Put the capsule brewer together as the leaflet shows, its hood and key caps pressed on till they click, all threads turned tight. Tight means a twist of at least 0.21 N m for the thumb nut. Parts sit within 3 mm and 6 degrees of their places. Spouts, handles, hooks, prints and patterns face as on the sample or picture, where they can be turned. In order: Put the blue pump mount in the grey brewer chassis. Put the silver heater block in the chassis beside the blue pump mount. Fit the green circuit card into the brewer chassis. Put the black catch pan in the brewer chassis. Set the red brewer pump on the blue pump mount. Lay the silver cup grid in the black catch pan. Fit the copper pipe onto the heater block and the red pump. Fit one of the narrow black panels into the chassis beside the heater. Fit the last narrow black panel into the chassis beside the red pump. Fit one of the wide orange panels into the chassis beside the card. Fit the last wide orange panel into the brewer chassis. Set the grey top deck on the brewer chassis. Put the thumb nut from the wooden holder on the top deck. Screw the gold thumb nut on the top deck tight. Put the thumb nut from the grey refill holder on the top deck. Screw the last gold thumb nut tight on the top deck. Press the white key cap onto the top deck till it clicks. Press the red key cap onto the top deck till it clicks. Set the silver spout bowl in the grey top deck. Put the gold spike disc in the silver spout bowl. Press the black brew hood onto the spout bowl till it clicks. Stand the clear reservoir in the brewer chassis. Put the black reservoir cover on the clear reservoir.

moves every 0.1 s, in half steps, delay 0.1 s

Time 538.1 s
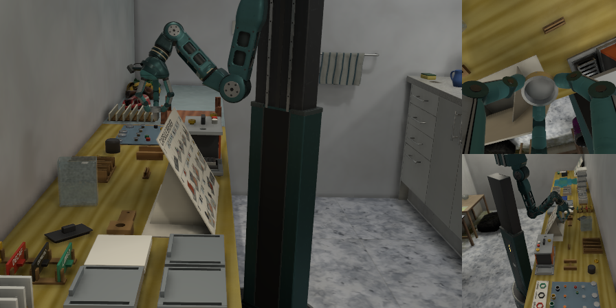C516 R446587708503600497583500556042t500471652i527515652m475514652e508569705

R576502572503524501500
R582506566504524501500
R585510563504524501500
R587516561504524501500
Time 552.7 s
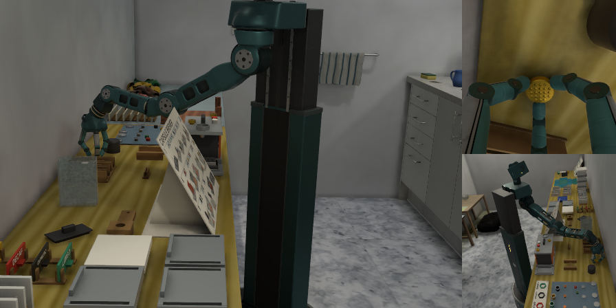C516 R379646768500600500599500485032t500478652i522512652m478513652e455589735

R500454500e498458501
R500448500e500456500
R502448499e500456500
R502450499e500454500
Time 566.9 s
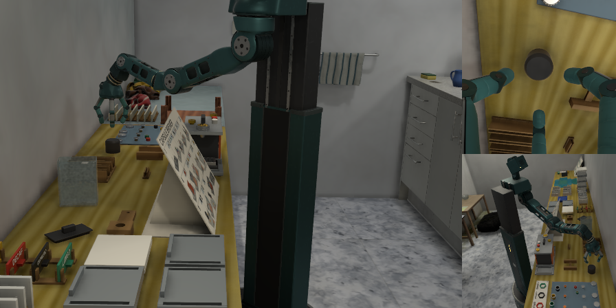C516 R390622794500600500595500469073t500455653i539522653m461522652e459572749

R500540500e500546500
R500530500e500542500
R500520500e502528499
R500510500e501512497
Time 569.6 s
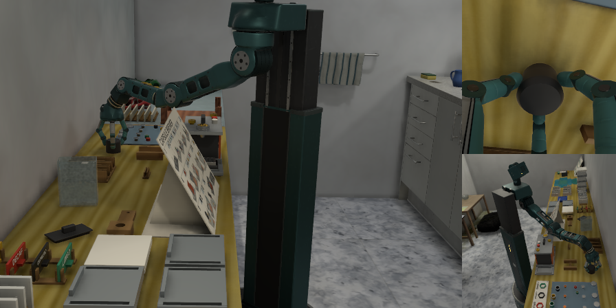C516 R390642795500600500595500468051t500468652i530517652m470518652e459584749

Rt500526488
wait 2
R500498500
R500492500e501496497
R500480500e501486497
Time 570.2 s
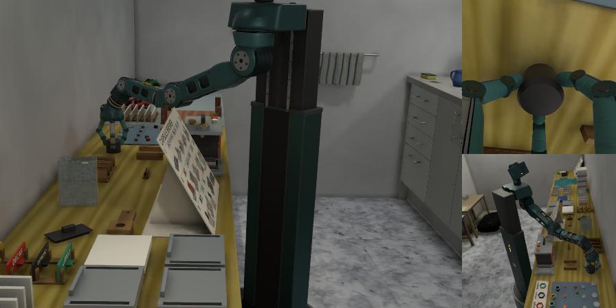C516 R390642795500600500595500468051t500469652i530517652m470517652e459584749

R500472500e501474497
R500464500e501468497
R502454499e501468497
R502456499e501466497
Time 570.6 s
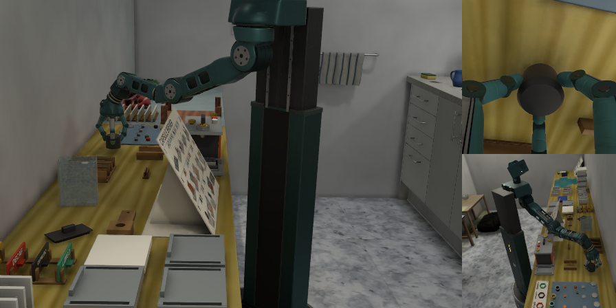C516 R390637795500600500595500468051t500469652i530517652m470517652e459579749

R500464500e502464499
R500470500e500466500
R500468500e501468497
R500466500e501466497
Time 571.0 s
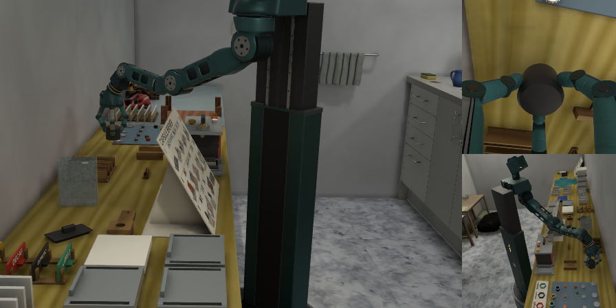C516 R390628795500600500595500468051t500469652i530517652m470517652e459572749

R500466500e501466497
R500468500i466481482m534482482e501466497
R500466500e501466497
R500468500i466481482m534482482e501468497
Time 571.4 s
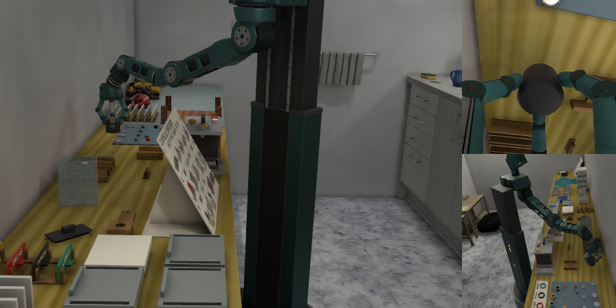C516 R390621795500600500595500468051t500469652i530517652m470517652e459565749

R500468500i466481482m534482482e501470497
R502470499i466482482m534482482e501470497
R502466499i466482482m534482482e501466497
R500464500i466482482m534482482e502462499
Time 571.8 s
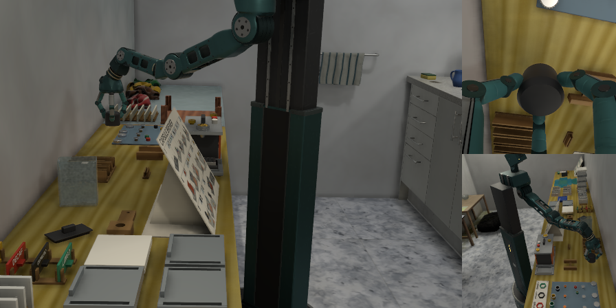C516 R390614795500600500595500468051t500469652i530517652m470517652e459558749

R500462500t500525489i466482482m534482482e500464500
R500466500i466482482m534482482e501466497
R500466500i466482482m534483482e501466497
R500464500i466482482m534483482e501466497
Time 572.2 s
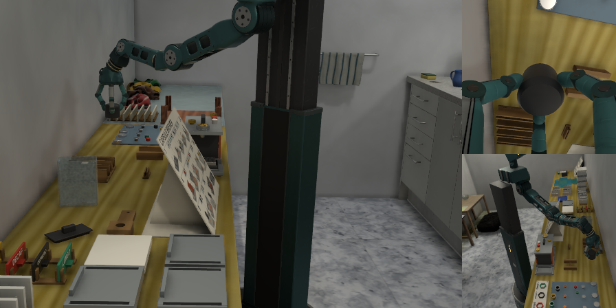C516 R390606795500600500595500468051t500469652i530517652m470517652e459550749

R500466500i466482482m534483482e501466497
R500466500i466482482m534483482e501466497
R500466500i466482481m534483482e501466497
R500466500i466482481m534483482e501468497
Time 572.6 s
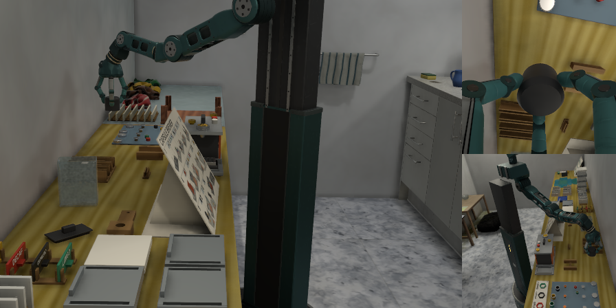C516 R390599795500600500595500468051t500469652i530517652m470517652e459543749

R500470500i466482482m534483482e501468497
R500468500i466482482m534483482e501468497
R500468500i466482482m534483482e501468497
R502468499i466482482m534483482e501468497
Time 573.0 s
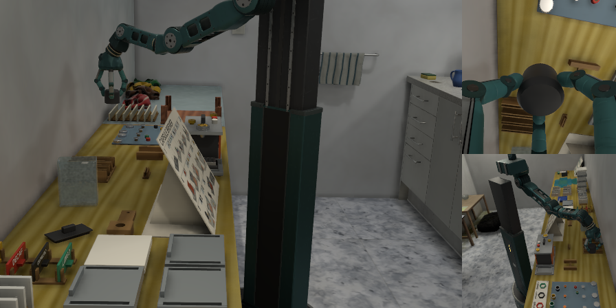C516 R390592795500600500595500468051t500469652i530517652m470517652e459536749

R502466499i466482482m534483482e501466497
R500464500i466482482m534483482e501464497
R500466500i466482482m534483482e499466498
R500470500i466482482m534483482e501468497
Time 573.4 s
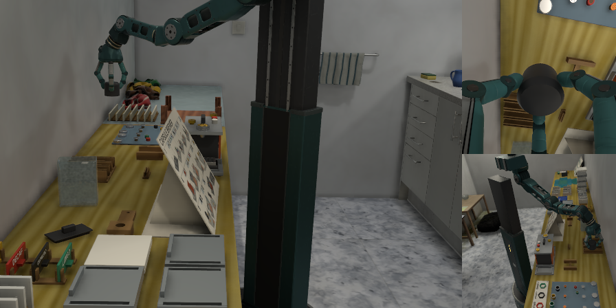C516 R390585795500600500595500468051t500469652i530517652m470517652e459528749

R500478500i466482482m534483482e501468497
R499488498i466482482m534483482e501478497
Ri466482482m534483482e501490497
Ri466482482m534483482
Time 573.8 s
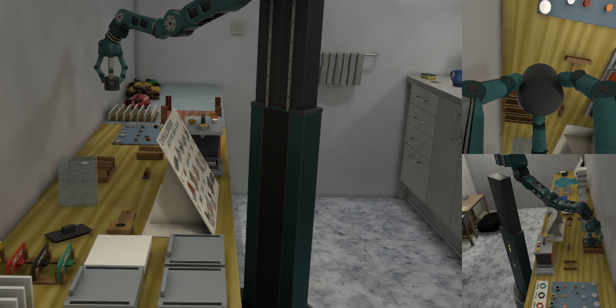C516 R390580795500600500595500468051t500469652i530517652m470517652e459522749

Ri465482482m534484482
Ri465483482m535484482
Ri465483482m535484482
R506490498i465483482m535484482
R515478493500498500500i465483482m535484482
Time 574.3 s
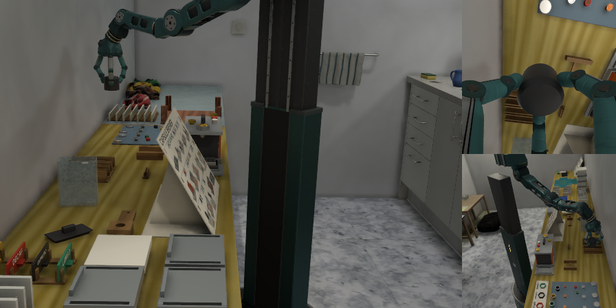C516 R390580795500600500595500468051t500469652i530517652m470517652e459522749

R530474482499494498500i465483482m535484482
R549480470497490499500i465483482m535484482
R569490459497486499500i465483482m535484482
R582500449497484499500i465483482m535484482
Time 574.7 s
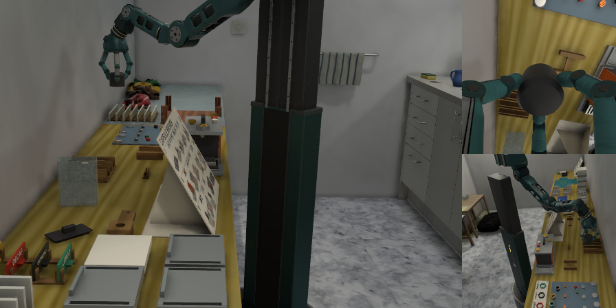C516 R398576790500600499596500473051t500469652i530517652m470517652e464531746

R589506444497484499500i465483482m535484482
R591510444499484498500i465483482m535484482
R591512442499484498500i465483482m535484482
R589514442500484500500i465483482m535484482
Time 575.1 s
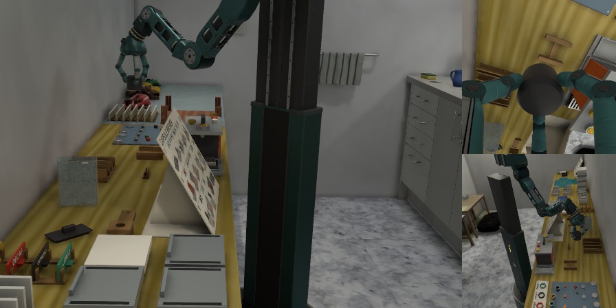C516 R417577778500600500599500485050t500469652i530517652m470517652e477548739

R589514444498484501500i465483482m535484482
R589514444498484501500i465483482m535484482
R589514442499486498500i465483482m535484482
R589516442499486498500i465483482m535484482
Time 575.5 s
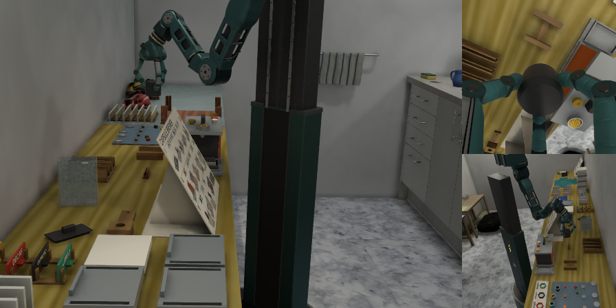C516 R436580766499600500600501496050t500469652i530517652m470517652e491560730

R589516442500484500500i465483482m535484482
R589516442500484500500i465483482m535485482
R589516442499486498500i465483482m535485482
R589516442499486498500i465483482m535485482
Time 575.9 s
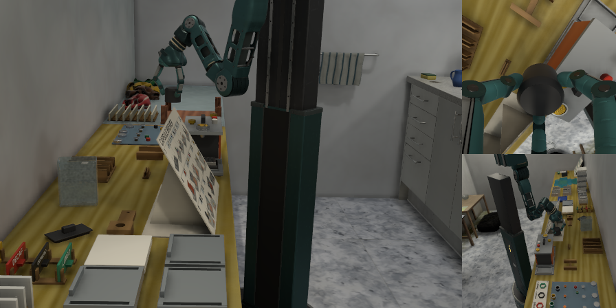C516 R455583754499600501600501507050t500469652i530517652m470517652e506567718

R587520443500486500500i465483482m535485482
R585524444500486500500i465483481m535485481
R577530450499488498500i465483481m535485481
R563538459497490499500i465483482m535485482
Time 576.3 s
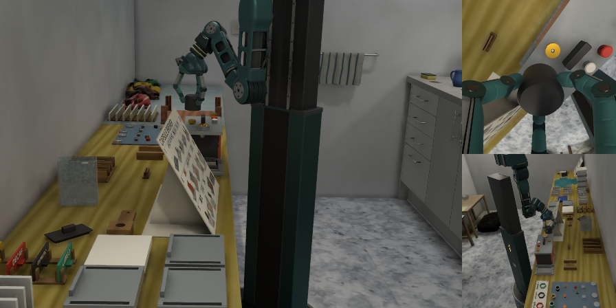C516 R474588742498600501598502518050t500469652i530517652m470517652e520570702

R541538472497494499500i465483481m535485482
R520534485i465483481m535485482
R507524496499498498500i465483481m535485482
Ri465483481m535485482
